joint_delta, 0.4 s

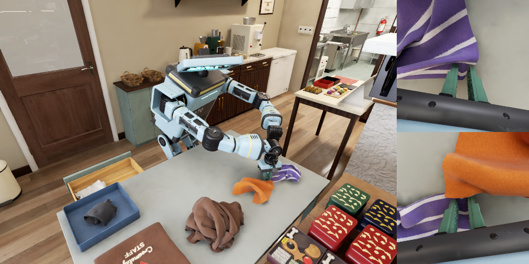R joints 98 11 -84 52 76 -82 84, 625 -107 813, 0 1 -100, -69 -73 -1, 18. L joints 101 11 -92 66 79 -80 -46, 570 51 813, 0 0 -100, -98 21 0, 17. Torso joints 426. Base. Camera 864 -1049 1649, -52 68 -51, 80 60 0

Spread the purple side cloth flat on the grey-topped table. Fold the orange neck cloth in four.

R499489498480499499492491 L498494500484502500491491 B500500500
